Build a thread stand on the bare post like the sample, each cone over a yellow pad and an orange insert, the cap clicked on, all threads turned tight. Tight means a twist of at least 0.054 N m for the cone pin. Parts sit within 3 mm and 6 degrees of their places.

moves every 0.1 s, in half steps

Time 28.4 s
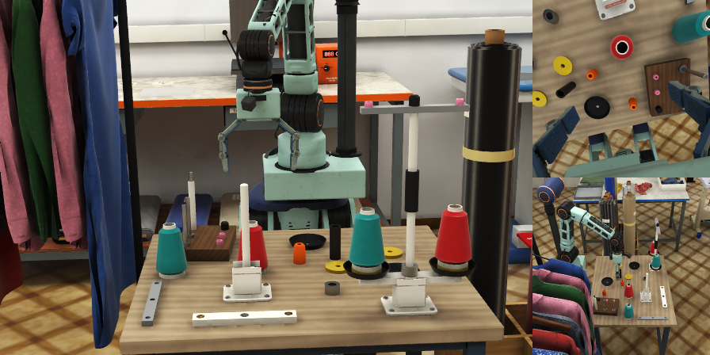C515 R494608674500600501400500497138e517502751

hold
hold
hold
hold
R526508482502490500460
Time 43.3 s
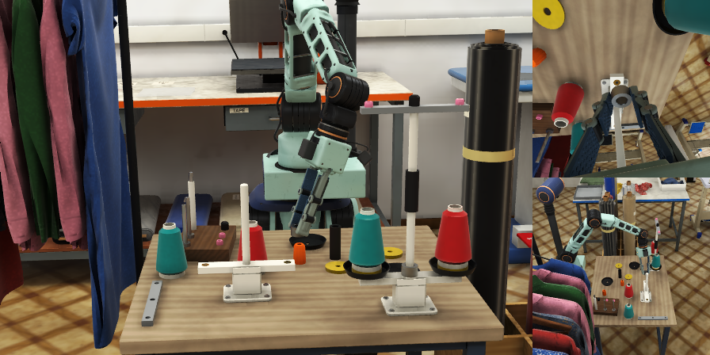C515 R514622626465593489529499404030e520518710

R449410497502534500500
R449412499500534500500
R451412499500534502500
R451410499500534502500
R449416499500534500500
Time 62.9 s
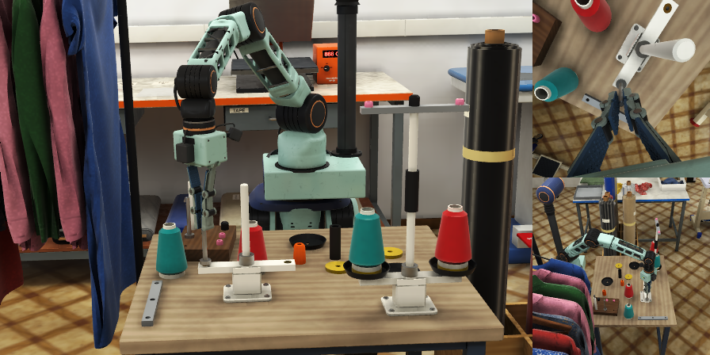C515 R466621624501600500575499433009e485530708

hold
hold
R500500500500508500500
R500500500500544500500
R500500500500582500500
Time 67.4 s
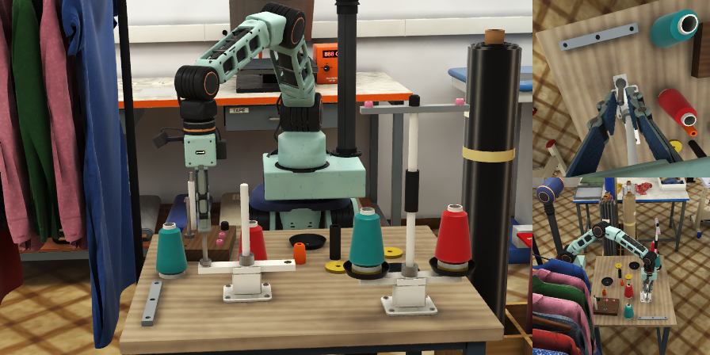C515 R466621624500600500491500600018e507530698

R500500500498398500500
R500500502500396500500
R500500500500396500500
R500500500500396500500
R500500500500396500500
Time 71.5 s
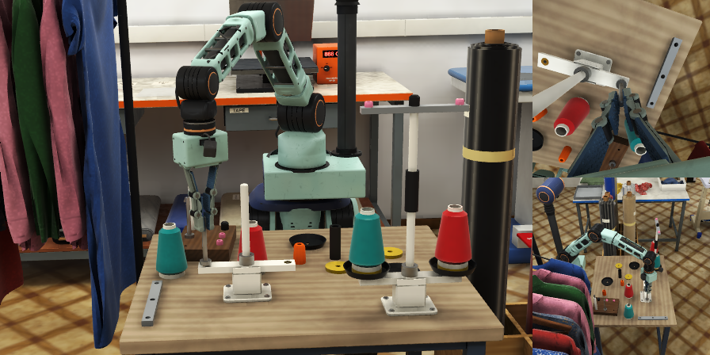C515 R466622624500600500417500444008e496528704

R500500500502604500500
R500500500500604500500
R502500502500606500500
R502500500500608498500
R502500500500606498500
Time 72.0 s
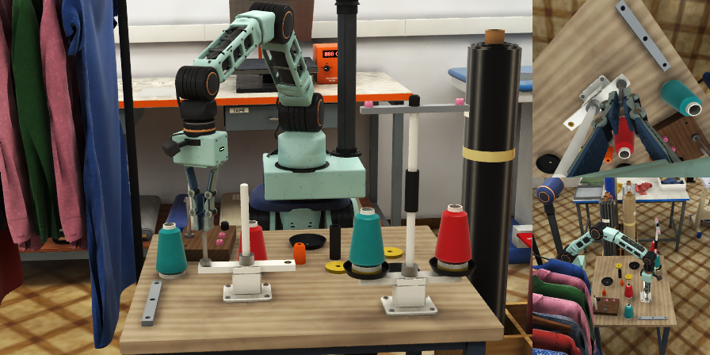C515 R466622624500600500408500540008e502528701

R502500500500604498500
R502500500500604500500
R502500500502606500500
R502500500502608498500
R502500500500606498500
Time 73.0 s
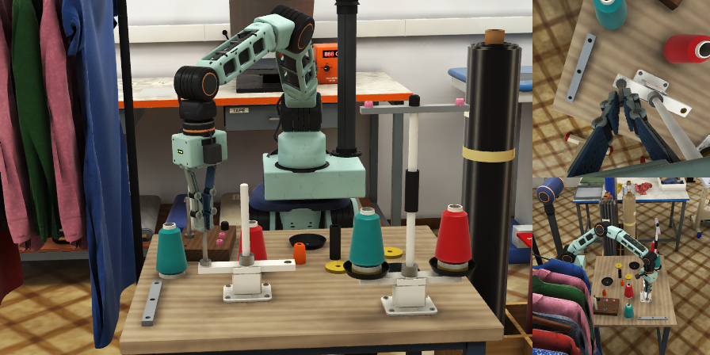C515 R466622624500600500580500560008e513531696

R502502502502606500500
R502502500502600498510
R502500500500560500500
R502500500500522500500
hold
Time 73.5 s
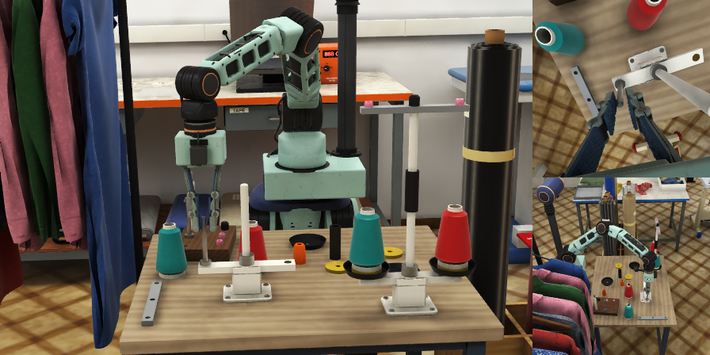C515 R466622624500600499600500497019e517533694

R498502500502492500500
R498502502500456500500
R498500502500418500500
R498498500500400500500
R500498498498396500500e487492508
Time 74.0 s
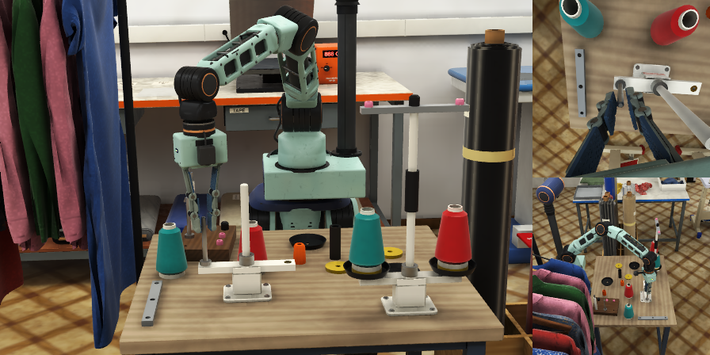C515 R466622624501600500593499537019e513532695

R500500500498396500500
R500500500500394502500
R500500500500396502500
R500500500500396500500
R500500500500396500500
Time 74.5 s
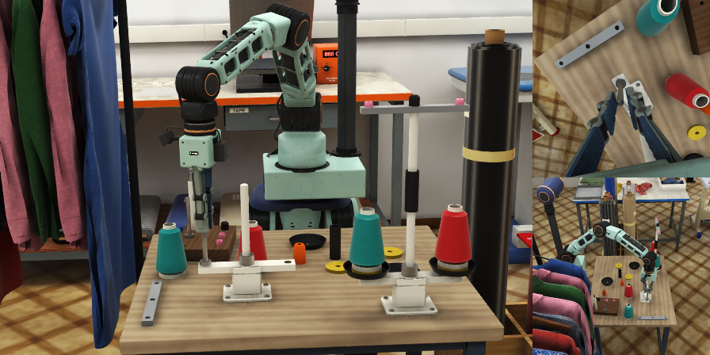C515 R466622624500600500520500598019e509530698

R500500500500396500500
R500500500500396500500
R500500500500396500500
R500498500500396500500
R500498500500398500500
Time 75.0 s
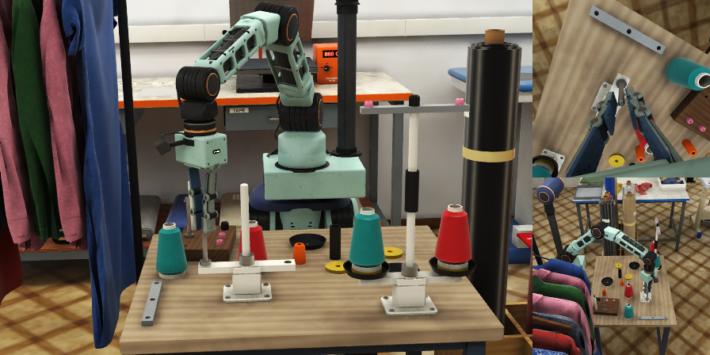C515 R466622624500600500424500564019e503528700

R500500500500396500500
R500502500500398500500
R498500502500396500500
R498500500500396500500
R500500500500396500500
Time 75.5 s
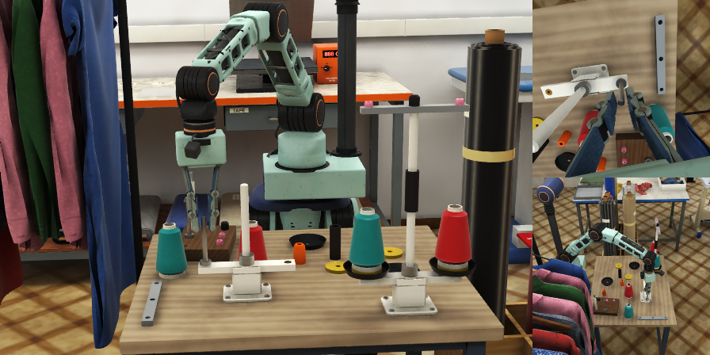C515 R466622624500600500404500473019e498528703

R502500500500396500500
R500500500500396500500
R500500500500396500500
R500500500500398500500
R500500500500396500500
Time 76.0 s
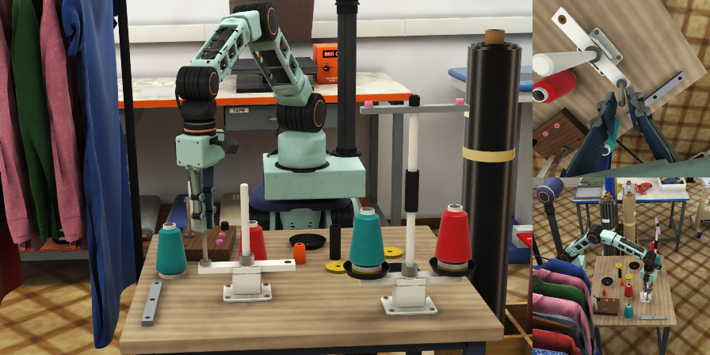C515 R466622624500600500459500409019e492528705

R500500500500396500500
R500502500500394500500
R500500500500394500500
R500500500500402500500
R500500500500428500500
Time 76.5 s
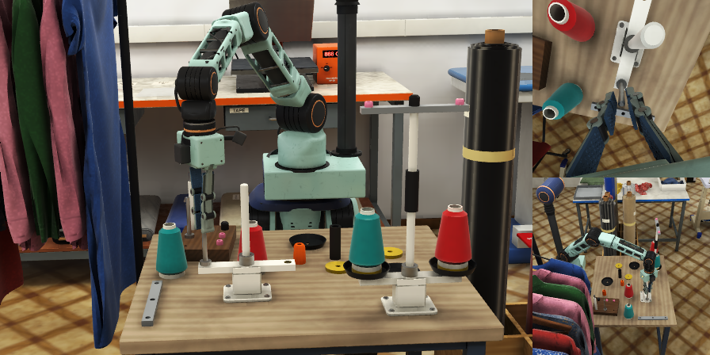C515 R466622624500600500553500415019e486529707

R498500500500458500500
R500500500500482500500
hold
hold
hold
hold
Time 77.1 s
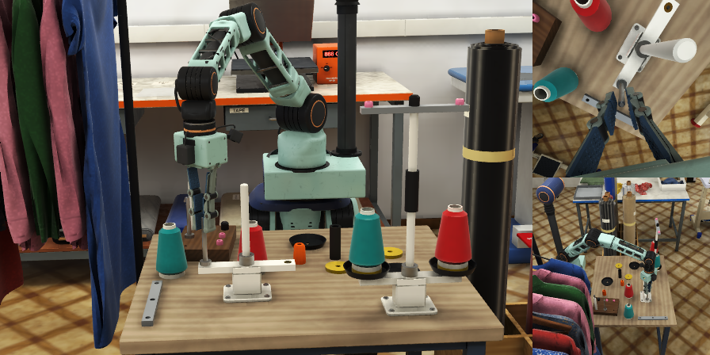C515 R466622624500600500575500433019e485530707

R500500500500502500481
hold
hold
hold
hold
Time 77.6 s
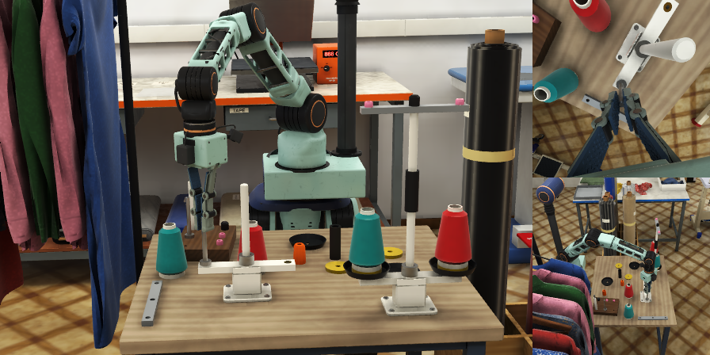C515 R466622624500600500574500433008e485530707

hold
R500500500500508500500
R502500500500544500500
R502500500500584500500
R502500500500602500500
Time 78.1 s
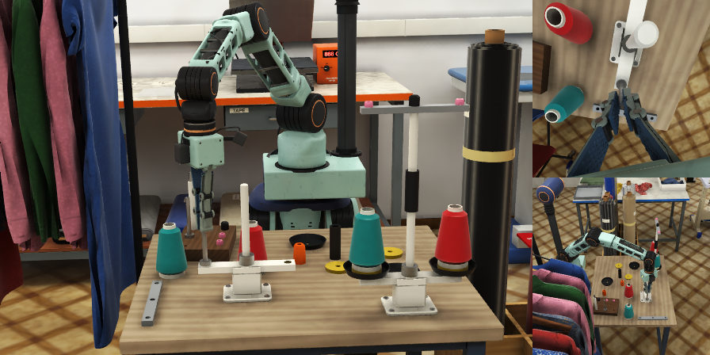C515 R466622624500600500540500408008e487529706

R500500500500604500500
R500500500500606500500
R500500500500606500500
R500500500500606500500
R500500500500608500500
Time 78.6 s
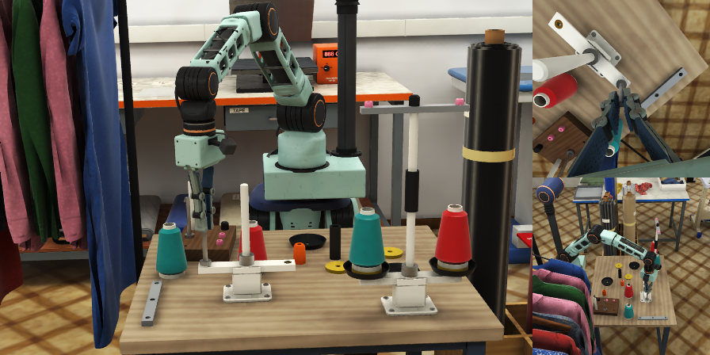C515 R466622624500600500444500417008e493528704

R502500500500604500500
R502500500500604500500
R502500500500606500500
R502500500502606500500
R502500500502606498500
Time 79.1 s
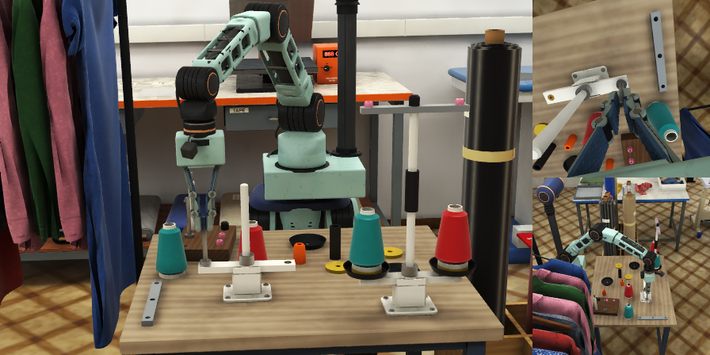C515 R466622624500600500400500501008e499528702

R502502500500608498500
R502502502500608500500
R504500501502608500500
R504502499502604498500
R504502499500604498500
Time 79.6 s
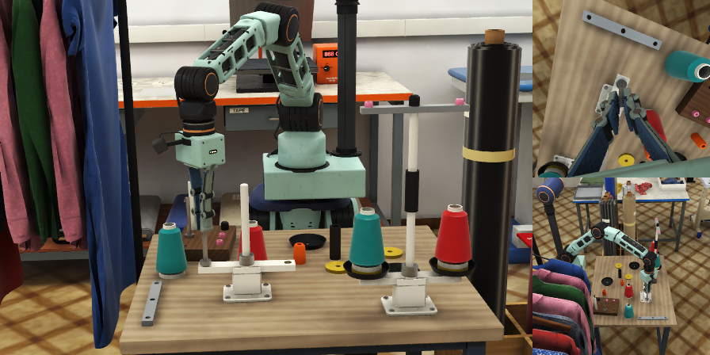C515 R466622624500600500447500585008e504529700

R504502499500604500500
R504502499500606500500
R504502499500606498500
R504502499502604498500
R504502499502604498500
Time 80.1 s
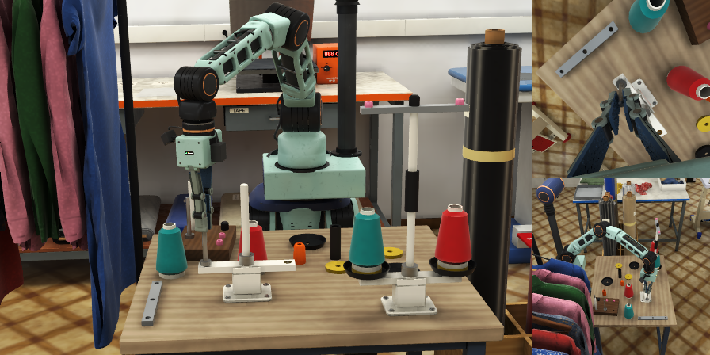C515 R466622624500600500541500591008e510530697

R504502499502606500500
R504502501502608500500
R504502501502606500500
R504502501500604498500
R504502499500598498510
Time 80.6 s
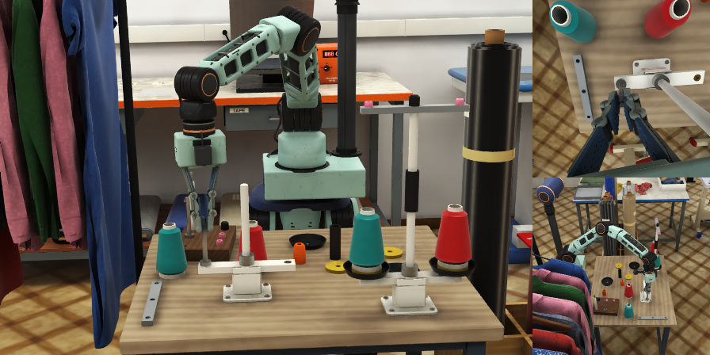C515 R466622624500600499599500514008e515532695

R504502499502562500500
R502502500502522500500
hold
R498500502500492500500
R500500500500456500500
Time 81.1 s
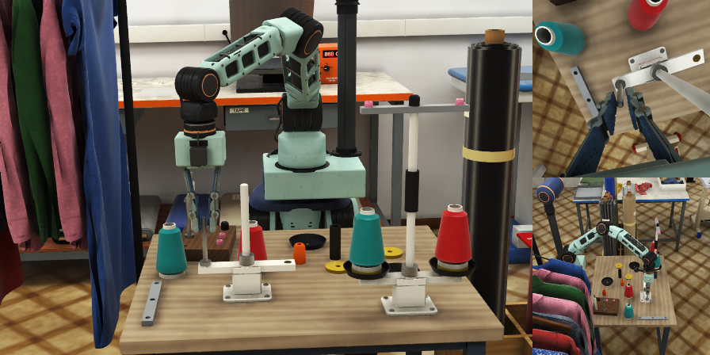C515 R466622624500600500600500502018e517533694

R500500500500416500500
R498500500500398500500
R500500500498398500500
R500500500498398500500
R500500500500396500500
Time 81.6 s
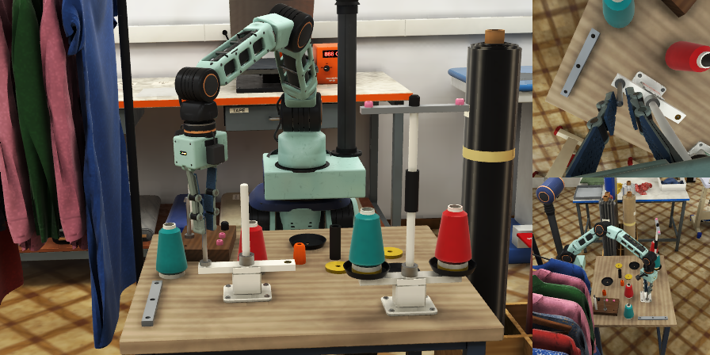C515 R466622624500600500557500582018e512531696

R500498500500396500500
R498498500498394500500
R500500500498396500500
R500502500500398500500
R500500500500396500500
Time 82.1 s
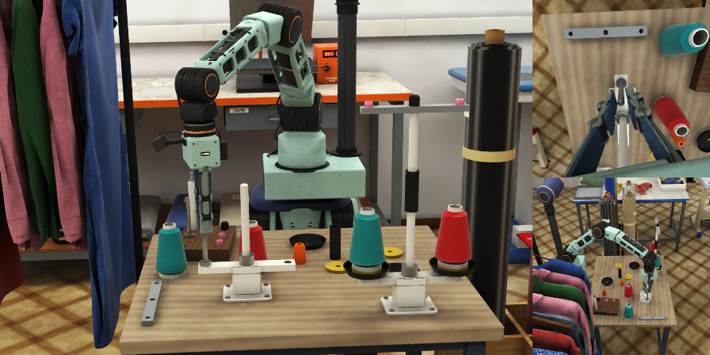C515 R466622624501600500463500593018e506529699

R500498500500396500500
R500500500500398500500
R500500500498398500500
R500500500498396500500
R500500502500394500500
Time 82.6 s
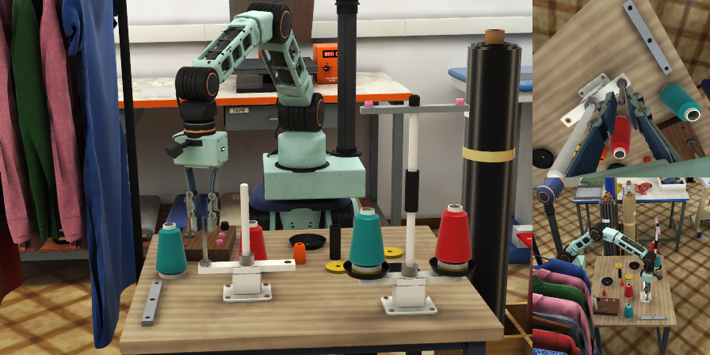C515 R466622624501600500403501522018e500528702

R500502500500394500500
R500500500500396500500
R500500500498398500500
R500500500498396500500
R498500500500394502500
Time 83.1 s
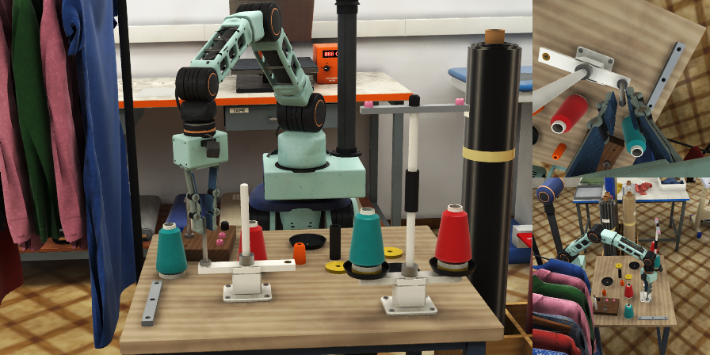C515 R466622624501600500427500431018e494528704

R500500500500396502500
R500500500500396500500
R498500500500396500500
R500500500500394500500
R502500500500394500500
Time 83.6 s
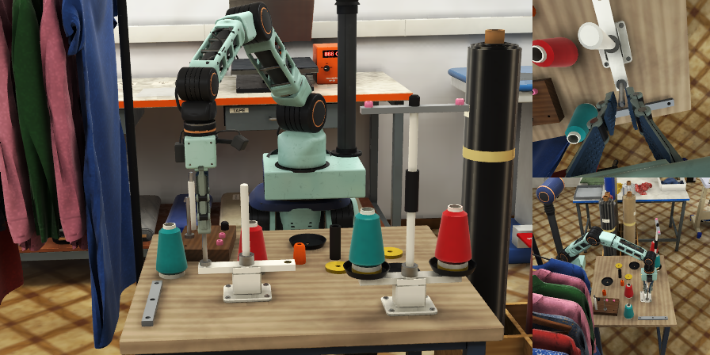C515 R466622624500600500517500401018e489529706

R500500500500398500500
R498500500500404500500
R500500500500430500500
R500500500500458500500
R500502500500480500500
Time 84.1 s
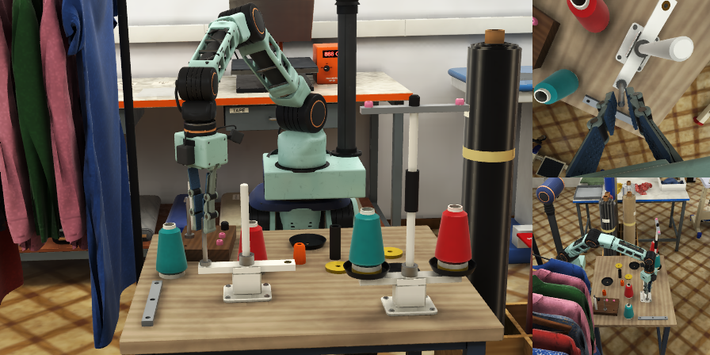C515 R466622624500600500574500433018e485530707

hold
R502500500
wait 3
R500500500500500500481
hold
hold
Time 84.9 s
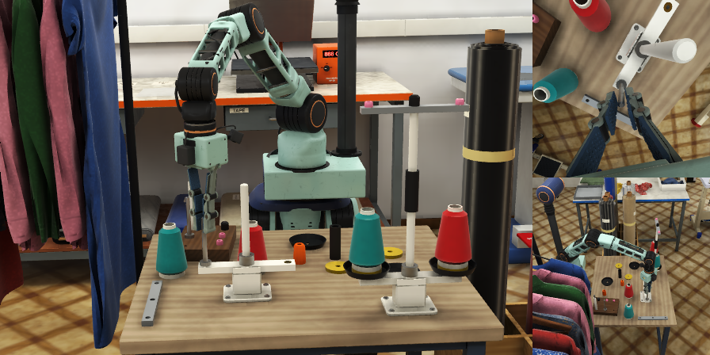C515 R466622624500600500574500433012e484530707

hold
hold
hold
R500500500500524500500
R500500500500568500500
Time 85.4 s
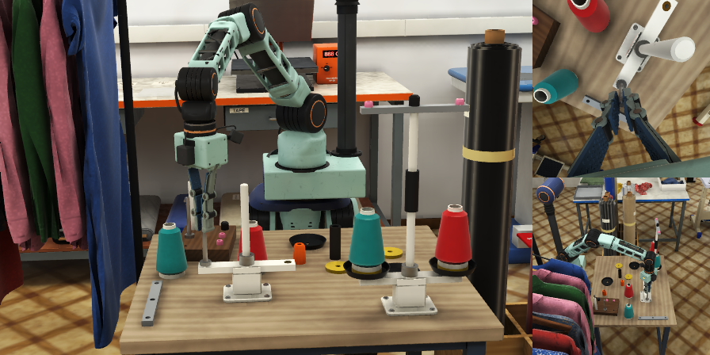C515 R466622624500600500573500432008e485530707

R500500500500598500500
R500500500500604500500
R500500500500608500500
R500500500500606500500
R500500500500608500500
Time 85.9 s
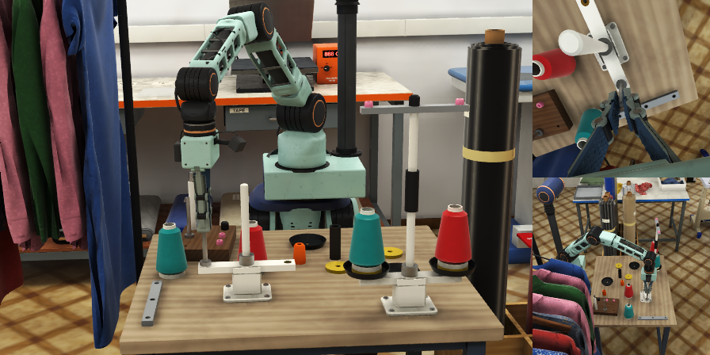C515 R466622624500600500491500400008e490529705

R500500500500608500500
R500500500500606500500
R500500500500606500500
R502500500502608500500
R502500500502608500500
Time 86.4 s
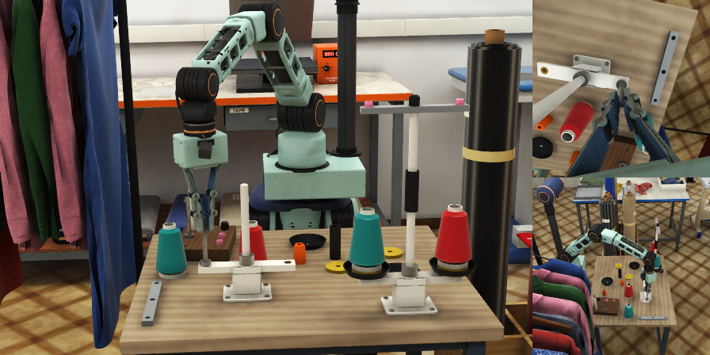C515 R466622624500600500407500464008e496528703

R502500500500606500500
R502502502500606498500
R502502502500608498500
R504502499502606498500
R504502499502606498500
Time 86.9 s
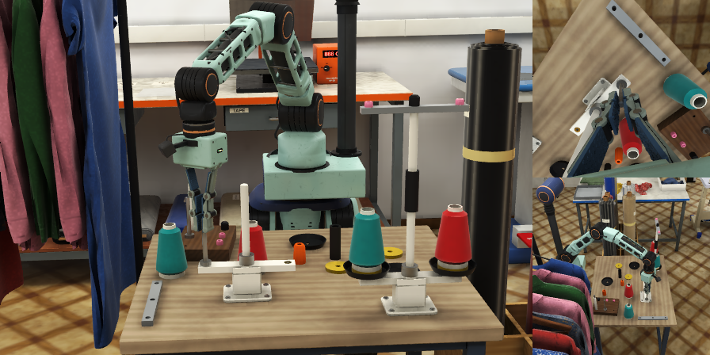C515 R466622624500600500414500551008e502528701

R504502499502606500500
R504502499500606500500e529506488
R506502499500608498500
R506502499500606498500
R504502499502608498500
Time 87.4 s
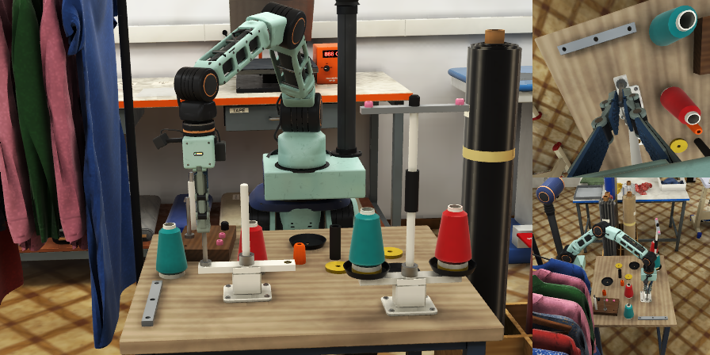C515 R466622624500600499507501600008e508530698

R504502499502606500500
R504502499502608500500
R502502500500590500500
R502502500500556500500
R500502500500530500500
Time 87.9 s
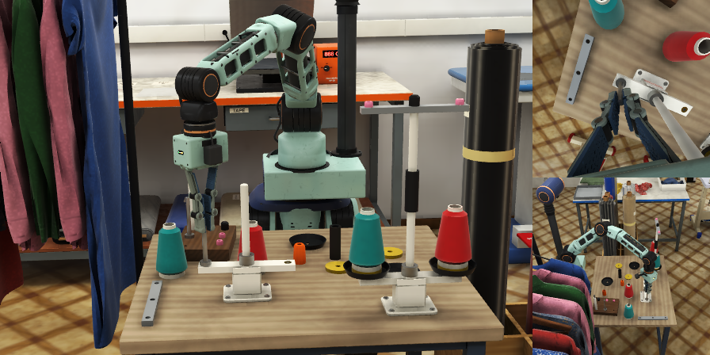C515 R466622624500600500578500563009e513532696

R500502500500512500500
hold
hold
R500502500500500498513
hold
